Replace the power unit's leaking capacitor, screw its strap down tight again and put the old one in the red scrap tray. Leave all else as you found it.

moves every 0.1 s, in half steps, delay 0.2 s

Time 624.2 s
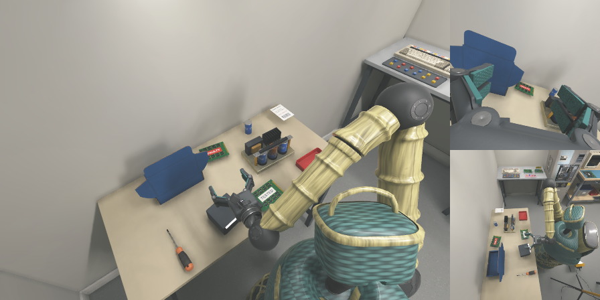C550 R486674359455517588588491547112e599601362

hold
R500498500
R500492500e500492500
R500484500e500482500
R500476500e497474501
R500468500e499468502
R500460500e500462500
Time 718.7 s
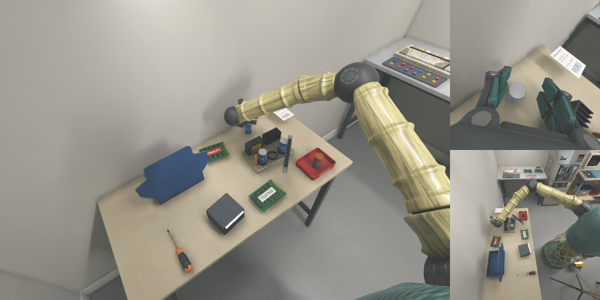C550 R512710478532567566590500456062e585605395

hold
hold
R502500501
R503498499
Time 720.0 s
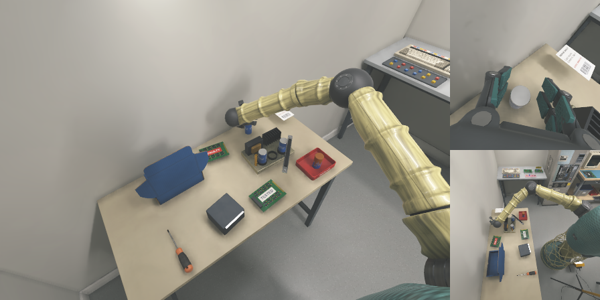C550 R513717482532567567590500457062e582611396

R499522497
hold
hold
hold
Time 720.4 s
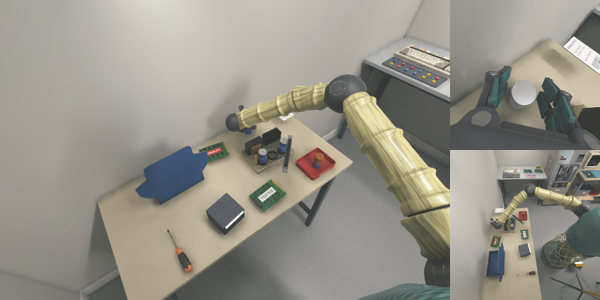C550 R513724483532567567590500457062e580616396

R498498499
R498500499500500500460
R500500500500500500460
R501498498500500500460
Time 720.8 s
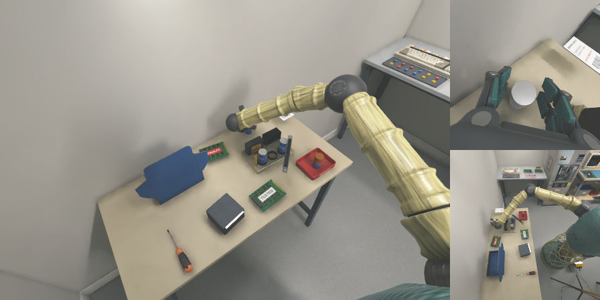C550 R513724483532567567590500457062e580616396

R499498497500500500460
R498498499500500500490
R498498499500500500490
R500490500500500500490
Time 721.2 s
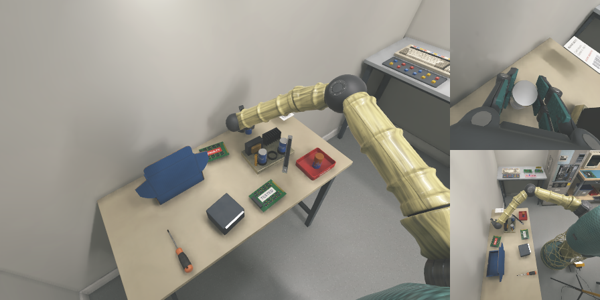C550 R513724483532567567590500457038e580616396

R501454498
R501414498
R501392494500504500500
R505394489500510500500
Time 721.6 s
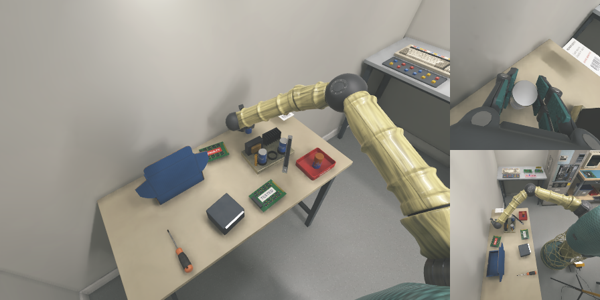C550 R513721483532567567590500457038e581613396

R512402475500514500500
R523414455501520498500
R536436433499524497500
R542456418498526499500
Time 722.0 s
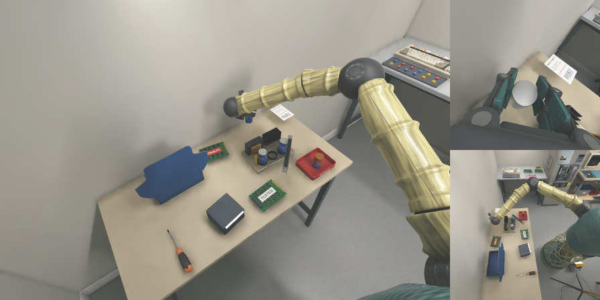C550 R514698480535567565588500452038e587600394

R547478412500528500500
R552494407499528497500
R550500406499528497500
R550500406498530499500
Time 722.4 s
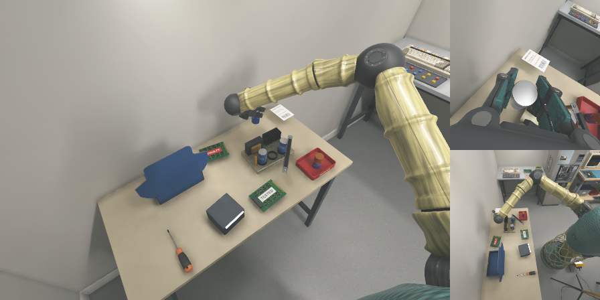C550 R523688464546567558577501437038e594590392

R551500405498530499500
R549506408499526497500
R540532424499524497500
R530560445498522499500
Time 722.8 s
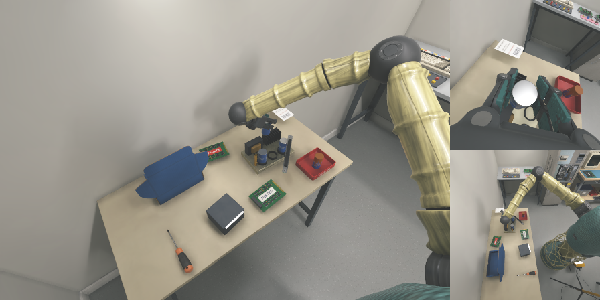C550 R534688443557567547563501422038e600586391

R515578472498516499500
R504578491500508500500
R500570496500504500500
R499554497e486538511
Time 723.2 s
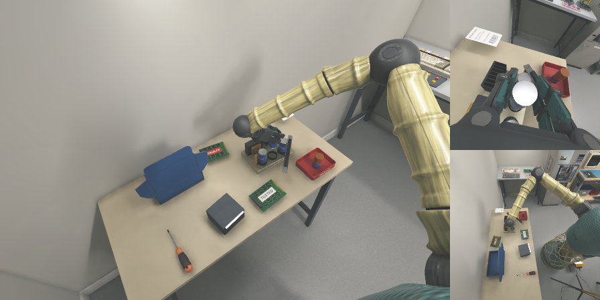C550 R540699432564567538551500414038e600590393

R499530497
hold
hold
hold
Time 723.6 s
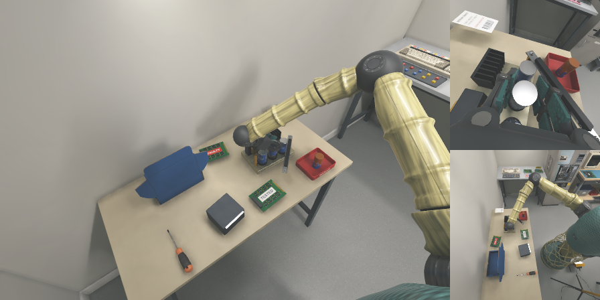C550 R540711431565567537549500413038e597598395

hold
hold
hold
R499498497
hold
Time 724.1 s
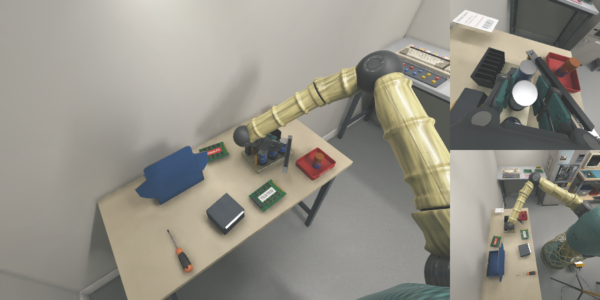C550 R540711431564567537550500413038e597598395

hold
hold
R500504500
R502508501
R503506499
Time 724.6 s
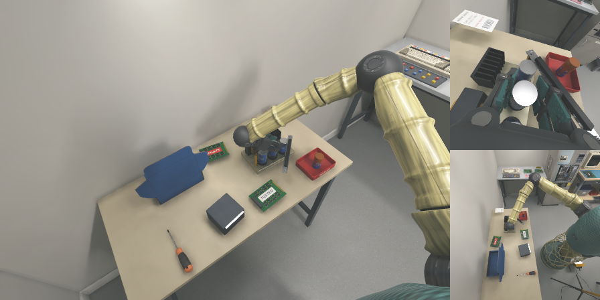C550 R540711431565567537550500413038e597598395

hold
hold
hold
R500502500
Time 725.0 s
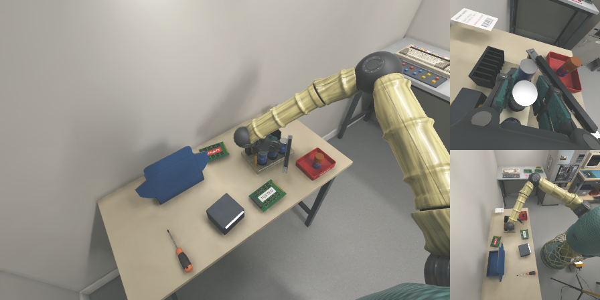C550 R541712431565567537550500413038e597598395

R500506500
R500510500
R498514499
R498516499
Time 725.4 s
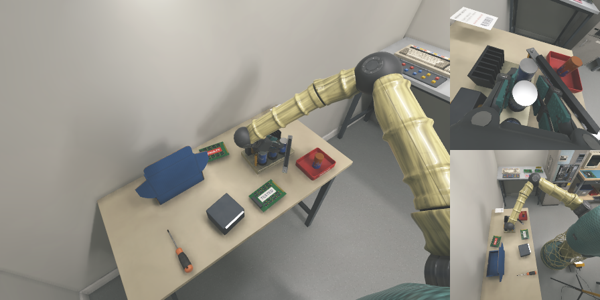C550 R541713431565567537550500413038e596599395

R500516500
R501510498
R499502497
hold
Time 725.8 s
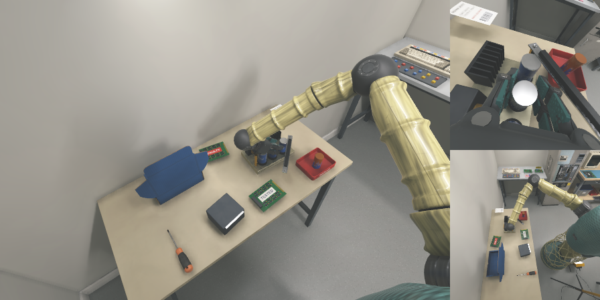C550 R541717431565567537550500413038e595601396

hold
R500502500500500500513
hold
hold
hold
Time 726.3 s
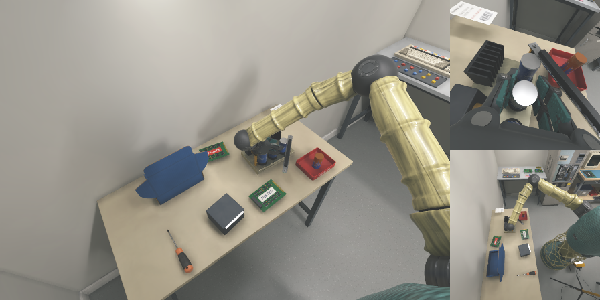C550 R541717431565567537550500413039e595601396

R501490498
R501456498
R499422497500496500500
R500414491500484500500
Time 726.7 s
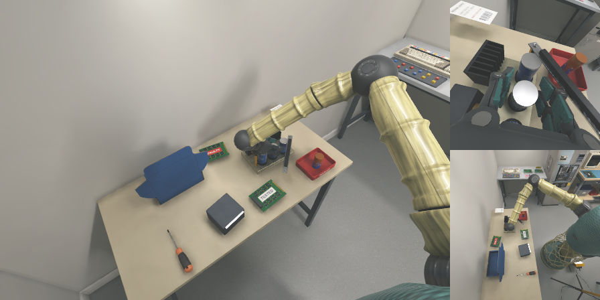C550 R541716431565567537550500413052e595601396

R506426483500472500500
R509446476500468500500
R511464467500466500500
R513480462501466498500
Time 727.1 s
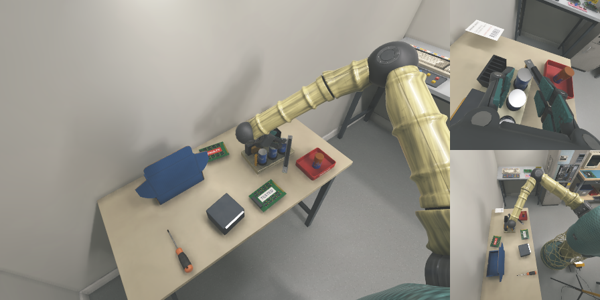C550 R541700430560567544559500420052e603590393

R514486460501466498500
R515494458500468500500
R516498457500468500500
R515500454500466500500
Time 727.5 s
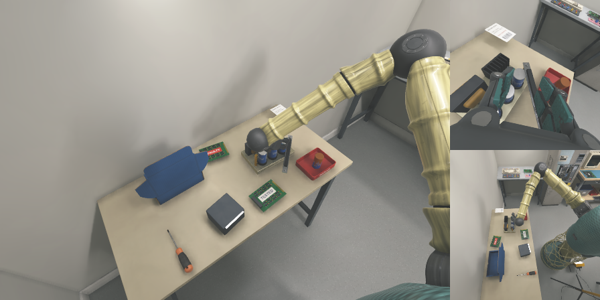C550 R544695422546567558578500438052e613582390

R516502452500468500500
R516510450500470500500e541504497
R516516452500472500500
R510514469500482500500
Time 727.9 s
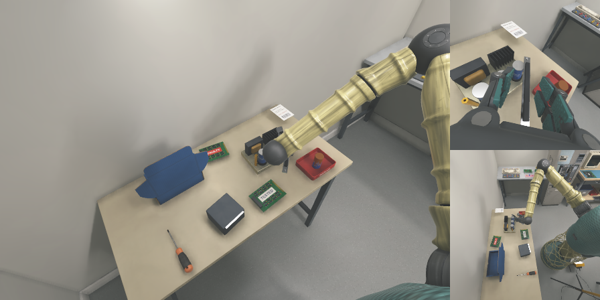C550 R547695412530567568591500459052e622580388

hold
hold
hold
R501518498501502498478
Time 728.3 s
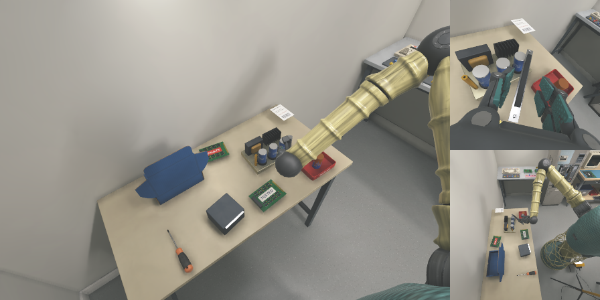C550 R550697405520567572596500472052e627581388

R503536499
R499538502
R497528501
R501514498
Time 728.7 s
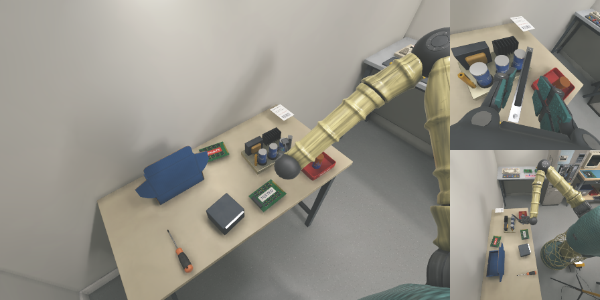C550 R550701405522567571596500472033e624583389

hold
hold
R498500499
hold
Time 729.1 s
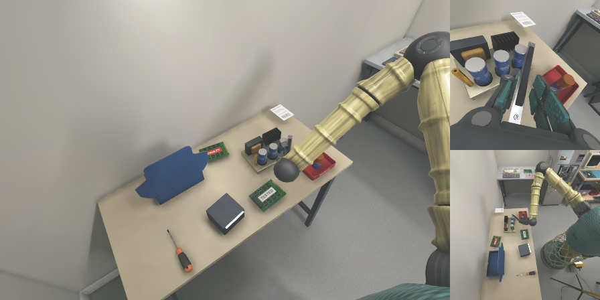C550 R550705405522566572596500471030e622585390

hold
R500498500500500500470
hold
hold
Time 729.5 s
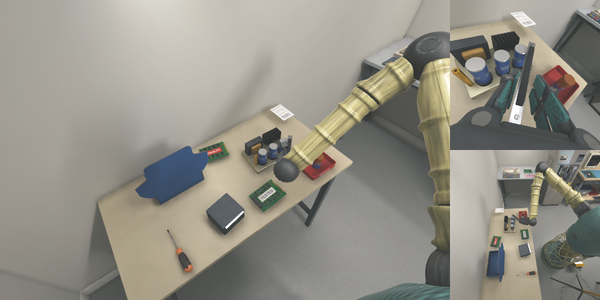C550 R550705405522567571596500472030e622585390

hold
R500496500497500501500
R500490500495500502500
R495486502492504503500
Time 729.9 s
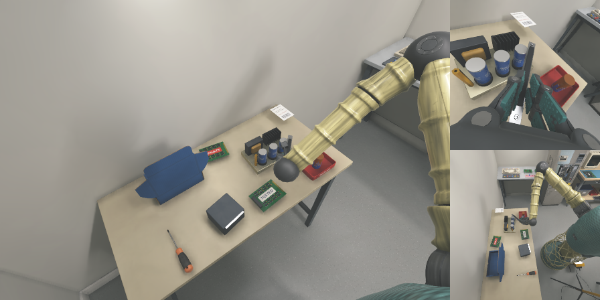C550 R550705405521567571596500472013e622585390

R486484507489512504500
R474486512490520502500
R467494514496524500500
R464498516500526500500
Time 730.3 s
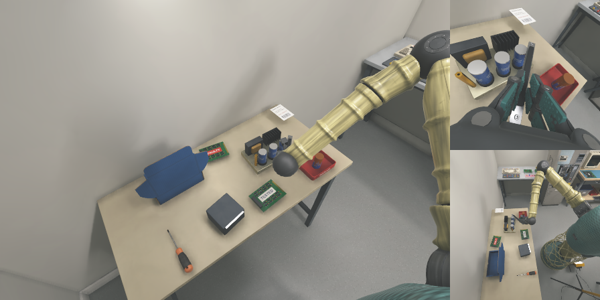C550 R549703406523571566595500467013e625584390

R463500518502530501500
R461498522502532501500
R460500524500534500500
R463500527500534500500
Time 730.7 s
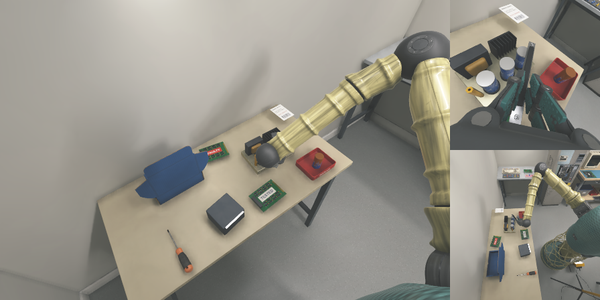C550 R541702410536573559586499449013e614585391

R464498530502534501500
R468498531502532501500
R470498532500532500500
R474500532500530500500
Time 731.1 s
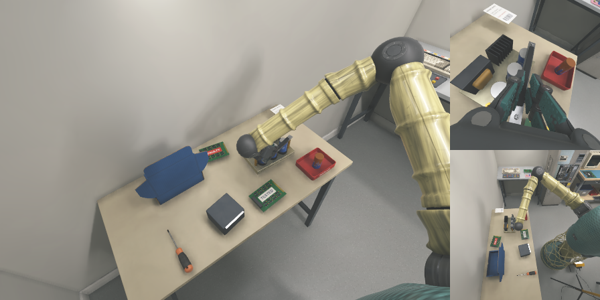C550 R533702416550572548569500428013e601588392

R477500531500528500500
R482500529502524501500
R486498526502520501500
R490498517500514500500
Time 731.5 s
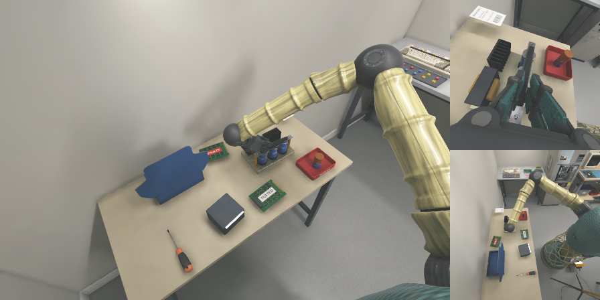C550 R527702423560572534550499414013e592593392

hold
R500498500
hold
hold
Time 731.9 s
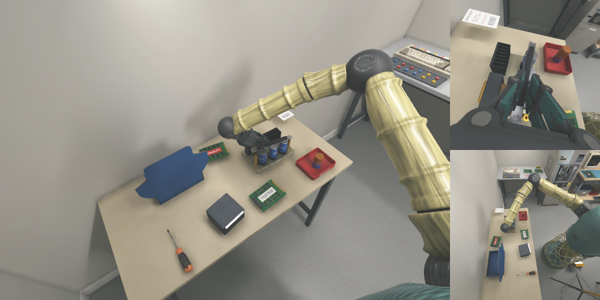C550 R525702428564572527540499408013e588595393

R505500489500494500500
R511500481500486500500
R512498479500486500500
R508496484500490500500
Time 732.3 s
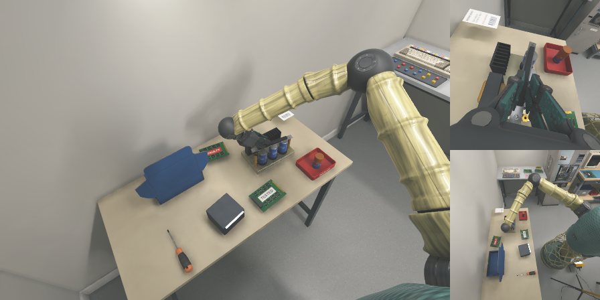C550 R526702427563572529542500409013e589594393

R502500492501494498500
R499502497
hold
hold
